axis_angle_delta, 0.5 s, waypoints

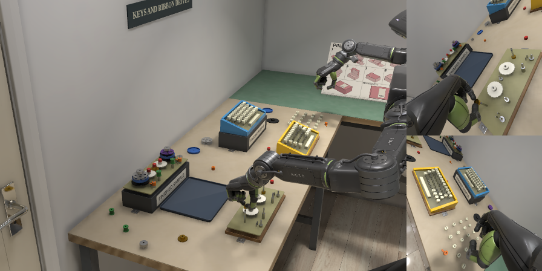R 384 -558 995, 1 0 -100, 86 50 1, 10, tips 17 29 106, 17 65 108, 6 43 74, -10 40 66, -21 39 59. L 449 391 905, 0 -1 -100, -88 48 0, 2, tips 16 -32 108, 19 -54 109, 6 -44 65, -10 -42 57, -22 -41 52. Base. Camera 87 1541 1687, 36 -84 -41, -92 -40 0

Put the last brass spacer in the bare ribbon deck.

right position: 0.0 0.0 0.0; rotation: 0.98 0.21 0.06 0.1; gripper: 1.0; thumb: 0.0 0.0 0.0; index: 0.0 0.0 0.0; middle: 0.0 0.0 0.0; ring: 0.0 0.0 0.0; little: 0.1 0.0 0.0
left position: 0.1 0.0 -0.7; gripper: 0.1; thumb: 0.0 -0.3 -0.2; index: 0.1 0.6 -0.3; middle: 0.0 0.0 0.0; ring: 0.0 0.0 0.0; little: 0.0 0.0 0.0
base: 0.0 0.0 0.0
